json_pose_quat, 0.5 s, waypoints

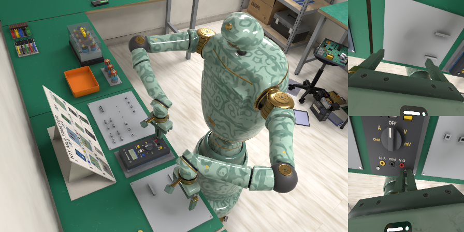R 413 -55 862, 0 0 -100, 31 -95 0, 8. L 497 278 927, 0 0 -100, -4 -100 0, 110. Base. Camera 881 688 1953, -40 -55 -73, -85 52 8
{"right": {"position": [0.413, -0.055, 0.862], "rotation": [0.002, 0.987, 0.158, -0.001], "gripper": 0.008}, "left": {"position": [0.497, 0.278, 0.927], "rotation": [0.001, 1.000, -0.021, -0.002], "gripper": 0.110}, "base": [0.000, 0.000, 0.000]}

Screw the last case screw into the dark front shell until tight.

{"right": {"position": [0.413, -0.051, 0.862], "rotation": [0.001, 0.985, -0.175, 0.000], "gripper": 0.000}, "left": {"rotation": [0.001, 1.000, -0.021, -0.001]}}
